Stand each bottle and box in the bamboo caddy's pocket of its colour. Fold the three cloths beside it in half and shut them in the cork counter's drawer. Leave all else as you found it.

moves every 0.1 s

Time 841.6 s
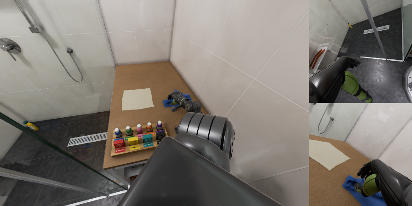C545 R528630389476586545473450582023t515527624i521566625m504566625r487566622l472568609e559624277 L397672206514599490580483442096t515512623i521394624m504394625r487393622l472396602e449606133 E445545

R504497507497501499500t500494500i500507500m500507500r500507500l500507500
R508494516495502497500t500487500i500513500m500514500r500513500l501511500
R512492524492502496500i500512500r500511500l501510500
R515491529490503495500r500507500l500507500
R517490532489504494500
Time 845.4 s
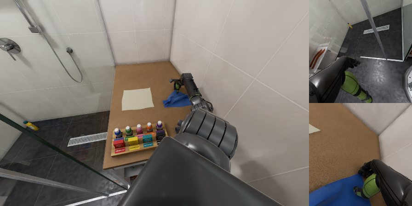C545 R549642435500600502492498600041t515519624i521575626m504575625r487576622l472578609e557598335 L397671206514599490580483442096t515512623i521394624m504394625r487393622l472396602e449606133 E445545

hold
hold
hold
R500498499
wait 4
R500501500
R500502500
R499503499
R499502499
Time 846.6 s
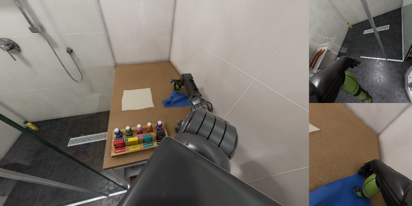C545 R549643435500600502492498600041t515519624i521575626m504575625r487576622l472578609e557598335 L397671206514599490580483442096t515512623i521394624m504394625r487393622l472396602e449606133 E445545

R499502499
R499503500
Rt501499500
R500503499
R500504499
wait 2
Rt501504501i500494500m500495500r500494500l500495500
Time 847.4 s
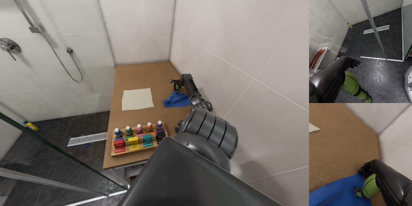C545 R549644436500600502492498600042t514518624i521575626m504575625r487576622l472578609e557598336 L397672206514599490580483442096t515512623i521394624m504394625r487393622l472396602e449606133 E445545

R500504498
Rt501505500i500494500m500495500r500494500l500495500
R500505498t500506500i500494500m500495500r500494500l500495500
R500505498i500494500m500495500r500494500l500495500
R500504498t500506500i500494500m500495500r500494500l500495500
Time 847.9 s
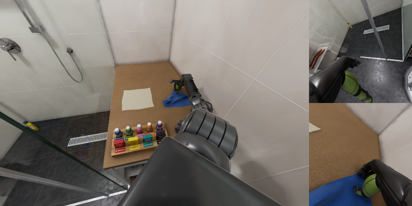C544 R549644435500600502492498600030t515522625i521565626m504567625r487566622l472570609e557598335 L397672206514599490580483442096t515512623i521394624m504394625r487393622l472396602e449606134 E445545

Rt500507500i500494500m500495500r500494500l500495500
R499505499t500507500i500494500m500495500r500494500l500495500
R499505498t500503500i500493500m500495500r500494500l500495500
R500504498t501503499i500493500m500495500r500494500l500495500
Ri500493499m500495500r500494500l500495500
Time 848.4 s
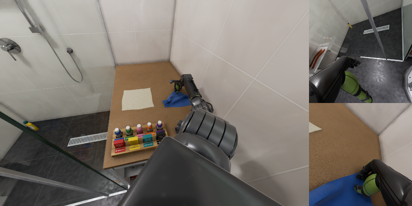C544 R549644434500600502492498600018t514525625i521556626m504559626r487557622l472562609e557599334 L397672206514599490580483442096t515512623i521394624m504394625r487393622l472396602e449606134 E445545

R500504499i500493499m500495500r500494500l501495500
R500504498i500493499m500494500r500494499l501495500
R500504498i500494499m500494500r500494499l500495500
R500504498m500494500l500495500
Rt501509499i500497499m500497499l500494500
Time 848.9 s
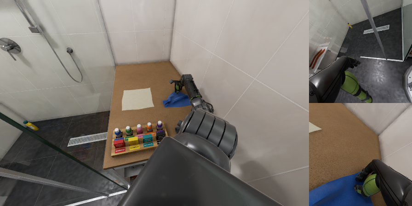C545 R549644434500600503492497600009t515526624i521547624m504552626r487548621l472554609e558599334 L397672206514599490580483442096t515512623i521394624m504394625r487393622l472396602e449606133 E445545

Rt502521495i499492497m500495497
Rt503531489i498486493m501491495
Rt503530487i497485492m501490495
hold
Rt505525488m500494497
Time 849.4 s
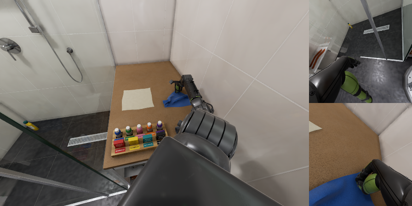C545 R549644434500600502492498600000t514540622i521546624m505546623r487547621l472549609e558600333 L397671206514599490580483442096t515512623i521394624m504394625r487393622l472396602e449606133 E445545

R499499500t504521490i498487493m500496498r500502501l499502500
R499499499t502505498i499503500m499507501r499512502l498508501
R499497499t501487502i500520502m499519503r500521501l499520501
R500495499t501480502i501524501m499523503r499522500l500521500
R500493502499500500500i500521500m500515500r501514499
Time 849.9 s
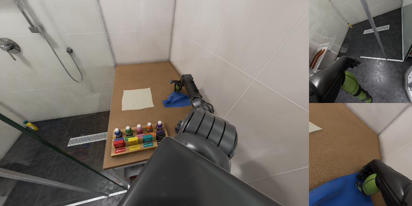C545 R549644433500600502492498600008t515535623i521557625m504559625r487563623l471563611e558600333 L397671206514599490580483442096t515512623i521394624m504394625r487393622l472396602e449606133 E445545

R499493504496501499500t500490501m500510499r501507499l501508499
R499495504495501499500i500504500l501504499
R499498504495500499500
R499500502
R499502500
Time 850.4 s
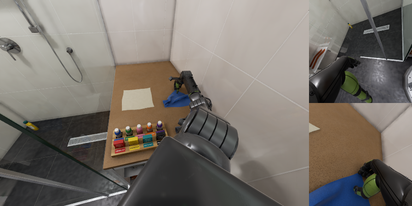C545 R549642435501600495493506600038t515520624i521573625m504573625r488573622l472575609e556595338 L397671206514599490580483442096t515512623i521394624m504394625r487393622l472396602e449606133 E445545

R500502499
hold
hold
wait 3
R499500499
R499501499
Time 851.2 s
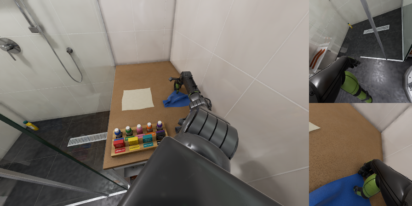C545 R549643435501600495492505600038t515520624i521573625m504573625r488573622l472575609e555595338 L397671206514599490580483442096t515512623i521394624m504394625r487393622l472396602e449606133 E445545

R500502499
R500502499
R500503499
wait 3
Ri499501500
R500504498
hold
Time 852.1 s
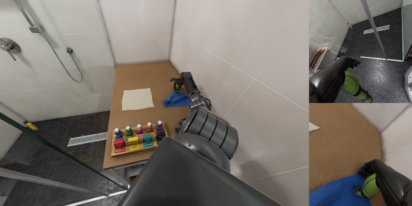C545 R549644436501600496492504600037t515520624i521572625m504573625r488573622l472575609e555595339 L397672206514599490580483442096t515512623i521394624m504394625r487393622l472396602e449606133 E445545

Ri500502501
hold
Rm500500501
R500504499
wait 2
R500504498i499503501m500501500
R500504496
R500504495
R501504495
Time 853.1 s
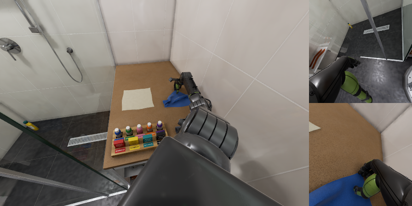C545 R549643435501600496492504600038t515520624i520574626m504573625r488573622l472575609e556596338 L397672206514599490580483442096t515512623i521394624m504394625r487393622l472396602e449606133 E445545

R501504494i500501500
R501504494
R501504494i500498499
R500504494i500496499
R500504494i500494499
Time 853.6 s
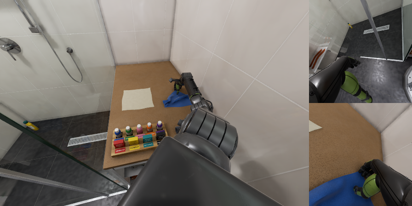C545 R549643433501600496492504600041t515520624i521579626m504574625r488573622l472575609e557597336 L397671206514599490580483442096t515512623i521394624m504394625r487393622l472396602e449606133 E445545

R501504494i500492499
R501504493i500491499
R500504493i500491499m500499500
R500504493i500492499
R500504494i500499500
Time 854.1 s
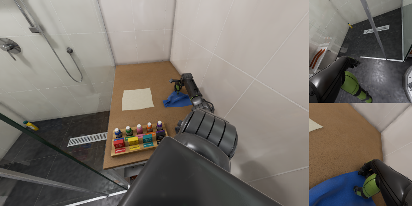C545 R550643431501600496492504600038t515520624i521570625m504576626r488573622l472575609e558598334 L397671206514599490580483442096t515512623i521394624m504394625r487393622l472396602e449606133 E445545

R500504494i500503500m500496499
R500504493i500504501m500495499
Rm500494499
R500503495m500495500
Rm500499500
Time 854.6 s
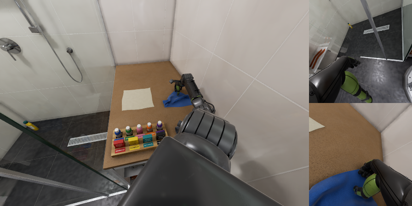C545 R550643430501600496492504600037t515520624i521575625m504571625r488573622l472575609e559599333 L397672206514599490580483442096t515512623i521394624m504394625r487393622l472396602e449606133 E445545

R500504498m500502500
Rm500502500
Ri500497500
R500500499499500500500t500488500i501511500m500513500r500513500l500513500
Rt500487500i501515500m500514500l500514500
